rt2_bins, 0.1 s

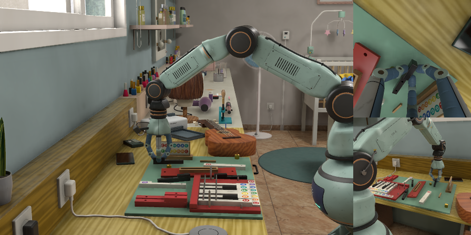R 575 -152 44, 1 0 -100, 11 -99 0, 18, tips 0 -18 146, 14 8 146, -14 8 146. Base. Camera 371 1483 521, 8 -98 -20, -100 -8 -1

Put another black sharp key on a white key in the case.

0 120 139 142 128 128 152 250 128 128 128 128 128 128 128 128 128 128 128 128
